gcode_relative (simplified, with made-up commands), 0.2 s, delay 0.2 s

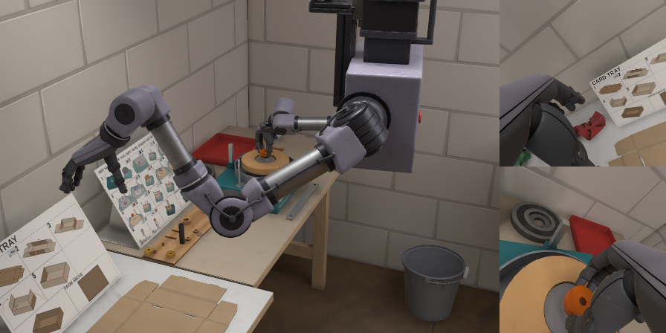R 442 -607 173, 0 1 -100, 69 -73 0, 35, tips 14 20 124, 23 70 125, 5 71 125, -12 42 57, -28 39 51. L 592 425 527, 0 0 -100, -100 0 0, 96, tips 15 12 123, 26 -105 124, 5 -106 125, -16 -106 122, -40 -102 103. Base. Camera -55 1637 1202, 22 -88 -43, -97 -23 -1

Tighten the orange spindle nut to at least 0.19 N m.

T1 G91 G1 X0.5 Y-1.0 Z0.0 A0.4 B-0.1 C-23.6 S20.0
T1 M100 (thumb) 0.8 -3.8 1.3
T1 M100 (index) 0.9 2.1 0.4
T1 M100 (middle) 0.0 1.2 0.3
